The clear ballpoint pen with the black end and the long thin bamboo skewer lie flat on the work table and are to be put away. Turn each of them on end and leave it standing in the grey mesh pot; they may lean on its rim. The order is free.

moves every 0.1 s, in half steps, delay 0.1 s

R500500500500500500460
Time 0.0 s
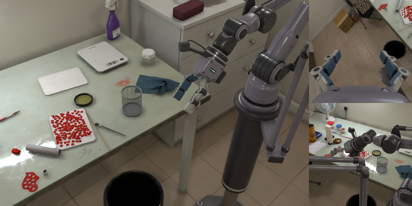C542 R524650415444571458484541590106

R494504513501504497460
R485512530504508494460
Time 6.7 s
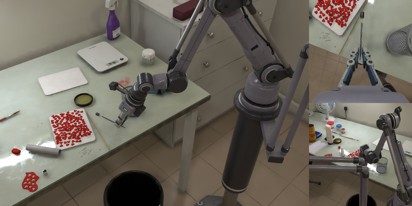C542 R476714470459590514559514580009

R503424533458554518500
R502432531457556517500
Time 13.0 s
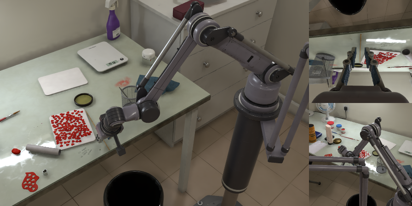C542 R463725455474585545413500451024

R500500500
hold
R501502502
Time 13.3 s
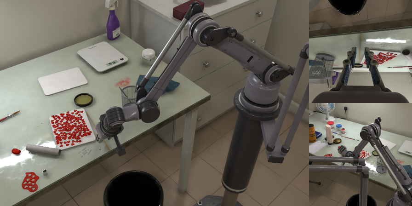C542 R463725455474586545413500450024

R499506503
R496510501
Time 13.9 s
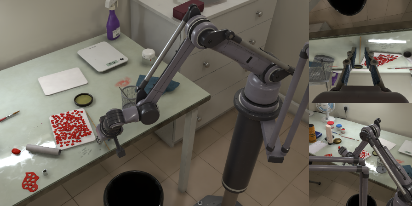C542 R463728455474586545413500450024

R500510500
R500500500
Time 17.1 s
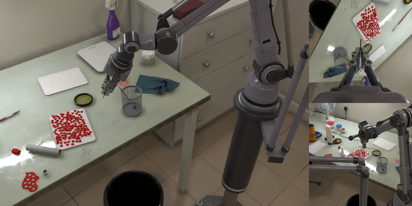C542 R467679474459590515414456527003

R508424544451550517500
R508428544448550515500
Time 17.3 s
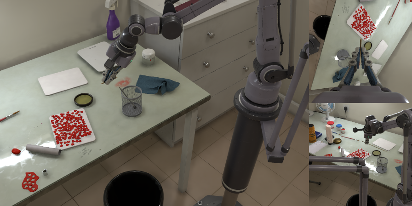C542 R468670478455589507424457549003

R508436544447548512500
R508444544446548510500
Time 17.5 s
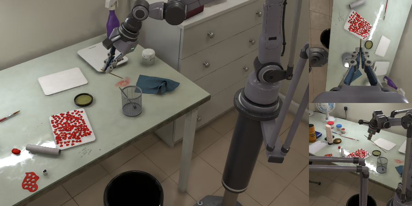C542 R469663483451587498437466569003

R506460538451542506500
R506476532457536504500
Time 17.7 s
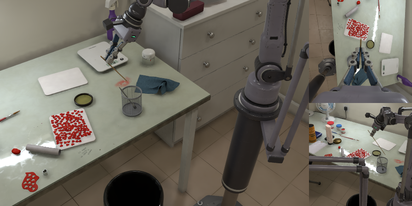C542 R470657488448585490451480585003

R504490524466526501500
R504498518477518499500
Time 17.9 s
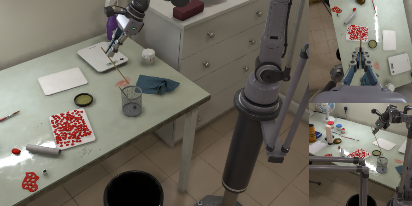C542 R470655491445582484462493592003

R501502510487510500500
hold
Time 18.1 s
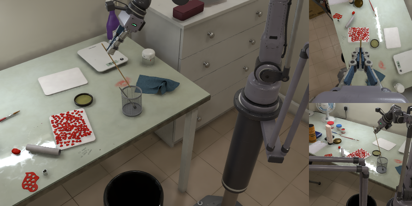C542 R471655492445581481467500594003

hold
hold
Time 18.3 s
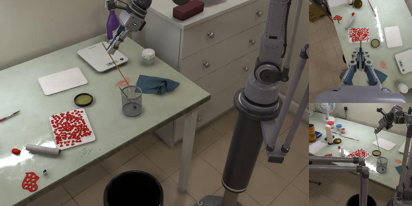C542 R471655493444581481468500595003

R503524503
R508550506
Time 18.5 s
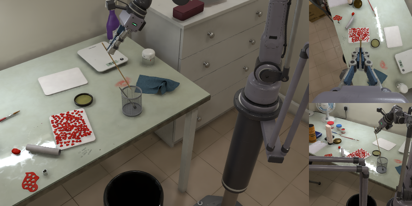C542 R471657493444581481468500595003

R513568508
R515574508
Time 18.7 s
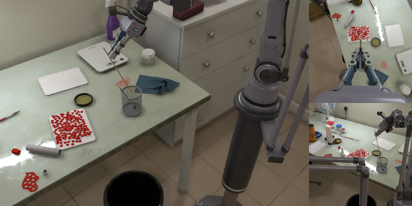C542 R472665494444581481468500595003

R515570508
R515560506
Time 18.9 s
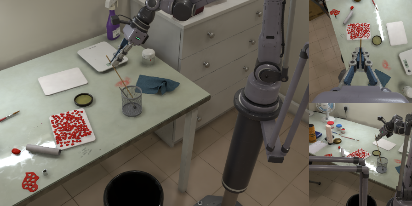C542 R474672494444581481468500595003

R512550504
R509542503
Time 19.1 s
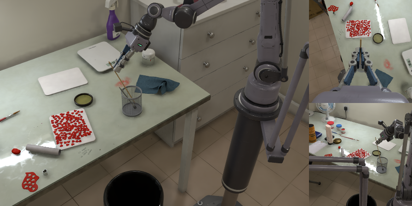C542 R475678495444581481468500595003

R507532502
R504522501
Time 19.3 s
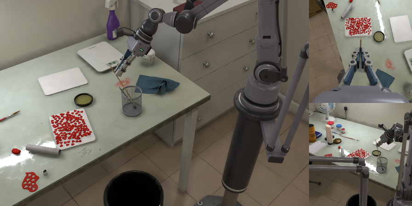C542 R476682495444581481468500595003

R503510501
hold
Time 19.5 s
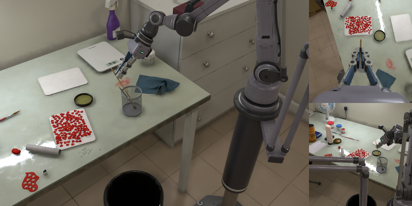C542 R476683495444581481468500595003

hold
R500500500500500500540
R500500500500500500540
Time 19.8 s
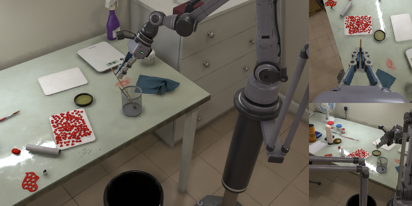C542 R476683495445581481468500595003

R500500500500500500540
R500500500500500500531
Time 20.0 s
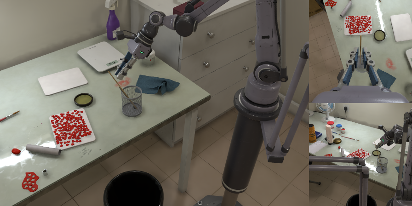C542 R476683495445581481468500595035

hold
hold
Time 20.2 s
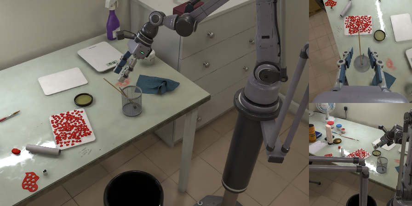C542 R476683495445581481468500595050

hold
hold
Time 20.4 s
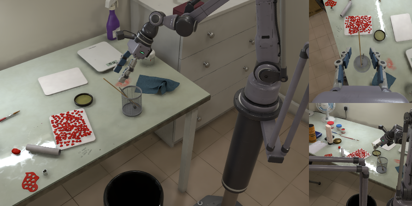C542 R476683495445581481468500595054

R514476504
R528450509
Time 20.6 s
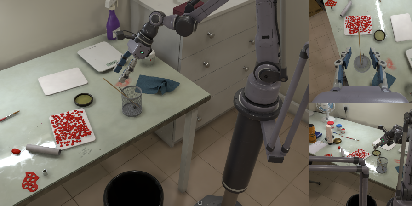C542 R477681496444581481467500595054

R541426514
R545412514
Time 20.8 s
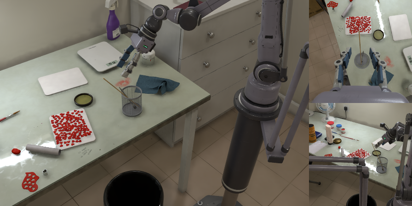C542 R481674497445581481468500595054

R541418514
R528436509
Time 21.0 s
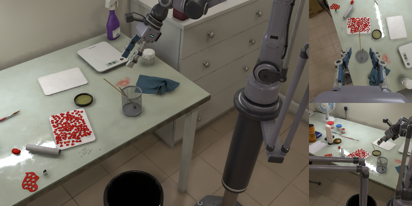C542 R486664499445581481467500595054

R515464506
hold
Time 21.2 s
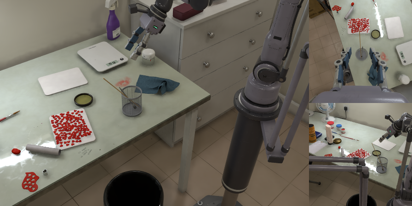C542 R488660499445581481468500595054

hold
hold
